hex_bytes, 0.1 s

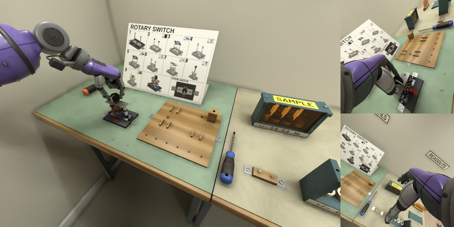R 189 -30 171, 0 100 0, 42 0 91, 96, tips 15 -12 123, 21 106 124, 4 106 125, -13 107 122. L -198 299 421, 1 100 -4, -88 -1 -47, 12, tips 12 -28 124, 17 -66 125, 7 -45 63, -10 -43 56. Base. Head 25 42. Camera 395, 0 67 74, 100 0 0

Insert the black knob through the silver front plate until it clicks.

8008008008008008000008008008008008008008008008008008008008037FD8057F87F8802FFF7FA8558227F37978218008008008007F4801800800800800800
